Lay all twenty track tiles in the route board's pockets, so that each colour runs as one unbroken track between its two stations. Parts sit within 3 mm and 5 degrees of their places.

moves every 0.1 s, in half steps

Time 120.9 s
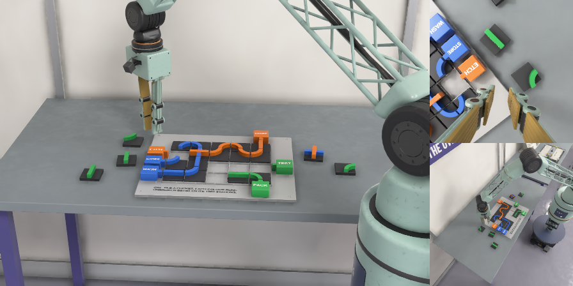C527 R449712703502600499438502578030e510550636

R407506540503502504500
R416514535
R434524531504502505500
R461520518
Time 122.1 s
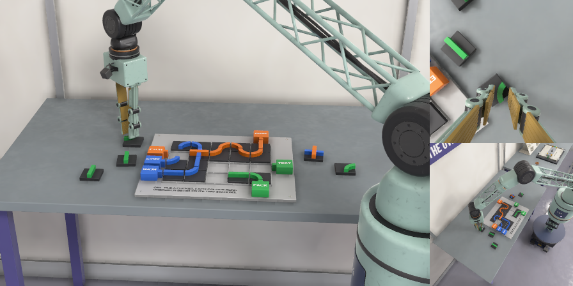C527 R433719710500600500437500578030e500567640

R501518498
R500504500
hold
hold
R500498500500500500469
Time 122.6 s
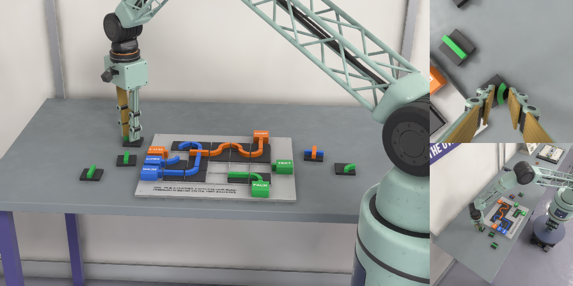C527 R433722710500600500437500578030e500569640

hold
hold
hold
hold
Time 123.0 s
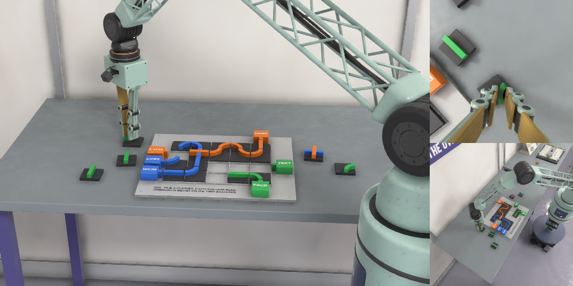C527 R433722710500600500437500578016e500569640

hold
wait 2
R500466500
R504434497500502500500
R522430480500516500500
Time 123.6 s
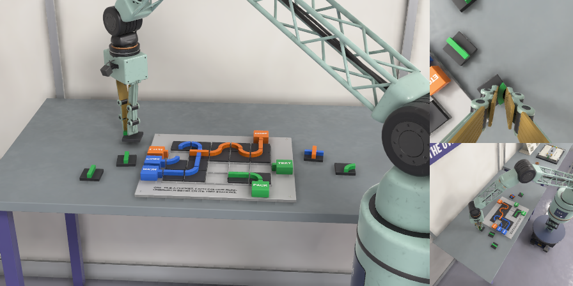C527 R433715710500600501437499578016e501564639

R543460461498530499500
R557482451498536499500
R561490448496538498500
R562500446496538498500
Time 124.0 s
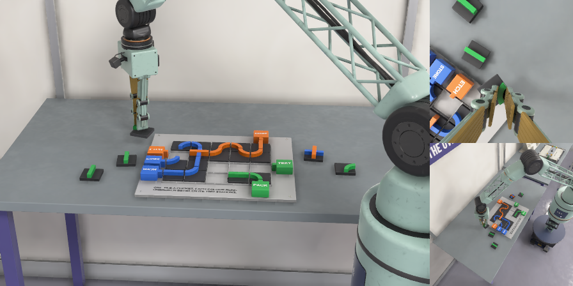C527 R444709700498600502459498591016e508549633

R562500446495536497500
R562498446497536496500
R561500448497538496500
R562500446497538496500
